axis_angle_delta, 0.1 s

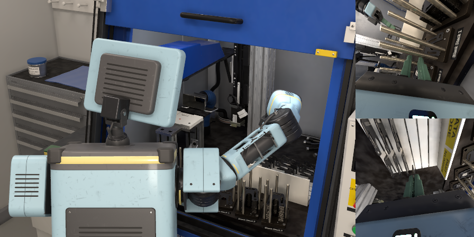R 574 -496 153, 15 25 -96, -88 48 -1, 2. L 366 -273 87, 69 -67 -26, -29 7 -95, 17. Base. Camera -1247 -243 1083, 91 4 -41, 4 -100 -2

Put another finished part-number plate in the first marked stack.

right position: 1.1 3.8 3.7; rotation: 0.35 -0.40 0.85 10.6; gripper: 0.0
left position: -0.2 0.2 5.5; rotation: 0.38 0.93 0.00 0.5; gripper: 2.1
base: 0.0 0.0 0.0
